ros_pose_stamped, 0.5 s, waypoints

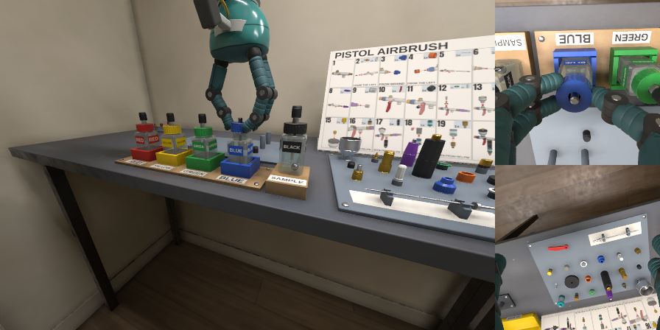R 352 -119 259, 0 0 -100, 0 100 0, 126, tips 0 -75 146, 12 74 147, -12 74 147. L 392 221 94, -1 0 -100, -14 99 0, 23, tips 0 19 145, 12 -20 147, -12 -21 146. Base. Head 34 20. Camera 169 53 120, 77 53 -35, 56 -83 0
right_pose: {position: {x: 0.3525, y: -0.1188, z: 0.2594}, orientation: {x: 0.000, y: -1.000, z: 0.000, w: 0.000}}
right_gripper: {position: 0.1261}
right_thumb: {thumb_x: 0.0000, thumb_y: -0.0749, thumb_z: 0.1456}
right_index: {index_x: 0.0115, index_y: 0.0736, index_z: 0.1467}
right_middle: {middle_x: -0.0115, middle_y: 0.0736, middle_z: 0.1467}
left_pose: {position: {x: 0.3915, y: 0.2213, z: 0.0942}, orientation: {x: 0.069, y: -0.998, z: -0.001, w: 0.006}}
left_gripper: {position: 0.0229}
left_thumb: {thumb_x: 0.0000, thumb_y: 0.0192, thumb_z: 0.1450}
left_index: {index_x: 0.0115, index_y: -0.0202, index_z: 0.1465}
left_middle: {middle_x: -0.0115, middle_y: -0.0213, middle_z: 0.1460}
base: {forward: 0.0000, left: 0.0000, turn_left: 0.000}
head: {pan: 0.599, tilt: 0.353}

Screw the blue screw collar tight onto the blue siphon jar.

right_pose: {position: {x: 0.3523, y: -0.1189, z: 0.2595}, orientation: {x: 0.000, y: -1.000, z: 0.000, w: 0.000}}
left_pose: {position: {x: 0.3900, y: 0.2215, z: 0.0965}, orientation: {x: 0.069, y: -0.998, z: -0.001, w: 0.005}}
left_gripper: {position: 0.0082}
left_thumb: {thumb_x: 0.0000, thumb_y: -0.0010, thumb_z: 0.1369}
left_index: {index_x: 0.0115, index_y: -0.0029, index_z: 0.1407}
left_middle: {middle_x: -0.0115, middle_y: -0.0063, middle_z: 0.1406}
base: {forward: 0.0000, left: 0.0001, turn_left: 0.000}
